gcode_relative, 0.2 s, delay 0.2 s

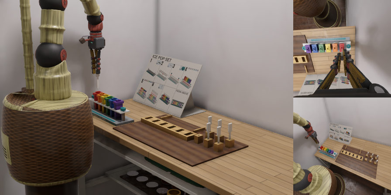R 353 352 232, 0 0 -100, -20 98 0, 7. Base. Camera -406 -1923 767, 40 87 -28, 91 -42 0

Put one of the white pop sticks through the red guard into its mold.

G91 G1 X0.7 Y0.2 Z-5.2 A0.0 B0.0 C0.0 S0.2
